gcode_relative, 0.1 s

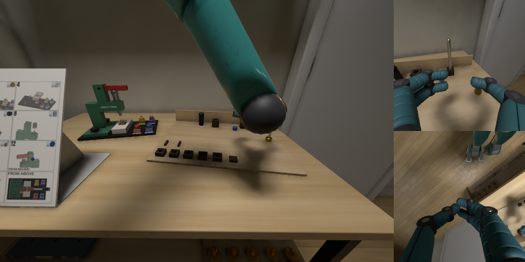R 332 -272 337, 0 0 -100, 0 100 0, 0, tips 0 -7 145, 12 3 146, -12 3 146. L 644 153 127, 93 24 -29, 24 -97 -1, 36, tips 0 27 130, 12 -26 130, -12 -26 130. Base. Head 37 26. Camera 181 55 268, 72 54 -44, 60 -80 0

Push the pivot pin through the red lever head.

T2 G91 G1 X6.3 Y-16.1 Z-17.4
